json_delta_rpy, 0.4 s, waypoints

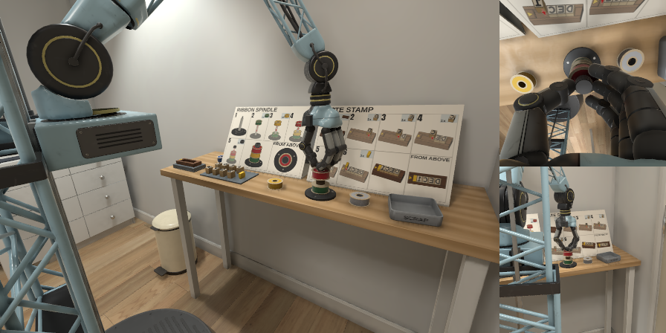R 622 -231 114, 0 -4 -100, 2 -100 4, 26, tips 0 -24 175, 30 17 177, 0 26 178, -30 16 176. Base. Camera -13 -654 347, 60 74 -31, 76 -65 -6

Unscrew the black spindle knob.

{"arm": {"position": {"x": -1.8, "y": -1.8, "z": 1.1}, "rotation": {"roll": 0.1, "pitch": -0.1, "yaw": 49.6}, "grip": 0.08, "thumb": {"thumb_x": 0.0, "thumb_y": 9.4, "thumb_z": -3.3}, "index": {"index_x": 0.0, "index_y": -0.1, "index_z": 0.0}, "middle": {"middle_x": 0.0, "middle_y": -9.1, "middle_z": -2.1}, "ring": {"ring_x": 0.0, "ring_y": -0.3, "ring_z": -0.1}}}
